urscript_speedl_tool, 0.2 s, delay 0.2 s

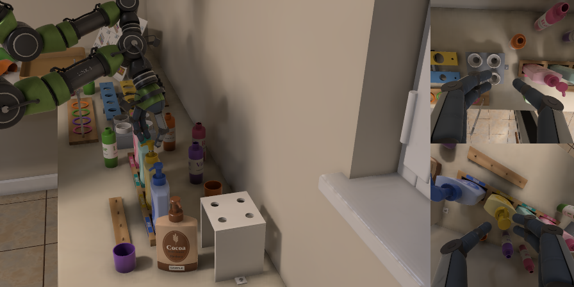R -168 598 1209, -3 100 3, -73 -4 68, 36, tips 0 -27 145, 12 25 146, -12 26 146. L -244 570 1584, 9 100 3, 21 1 -98, 35, tips 0 27 145, 12 -26 146, -12 -26 147. Base. Camera 812, 0 45 89, 100 0 0

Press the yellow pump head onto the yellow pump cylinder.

speedl(in_tool([0.000, 0.000, 0.000, 0.00, 0.00, 0.00]), a=5) # right
rq_move(183) # right
set_thumb([0.000, 0.000, 0.000]) # right
set_index([0.000, 0.000, 0.000]) # right
set_middle([0.000, 0.000, 0.000]) # right
speedl(in_tool([0.000, 0.000, 0.000, 0.00, 0.00, 0.00]), a=5) # left
rq_move(183) # left
set_thumb([0.000, 0.000, 0.000]) # left
set_index([0.000, 0.000, 0.000]) # left
set_middle([0.000, 0.000, 0.000]) # left
set_base([0.000, 0.000, 0.00])
